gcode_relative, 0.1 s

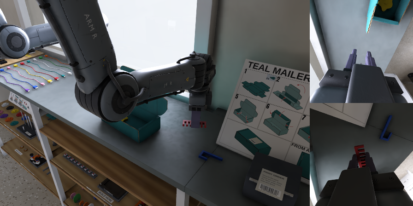R 464 -262 71, 1 0 -100, -87 -49 -1, 25. L 451 181 140, 0 0 -100, -100 6 0, 30. Base. Camera -153 -593 565, 66 54 -52, 63 -78 -2

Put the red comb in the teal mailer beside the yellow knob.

T1 G91 G1 X-11.5 Y1.7 Z2.7 A0.4 B0.2 C4.3 S17.7
